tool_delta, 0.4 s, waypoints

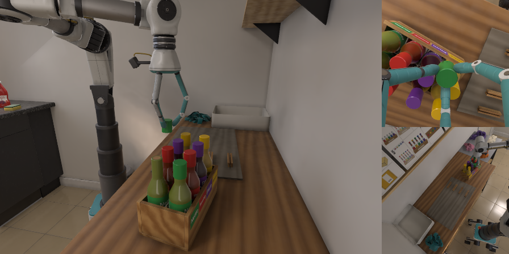R -70 174 586, 0 100 0, 36 0 93, 25, tips 0 -16 199, 17 10 199, -17 10 199. Base. Camera 427, 0 30 95, 100 -1 0

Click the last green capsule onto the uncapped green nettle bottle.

R456362468501500500485t500518494i476487490m525486490 B500500500
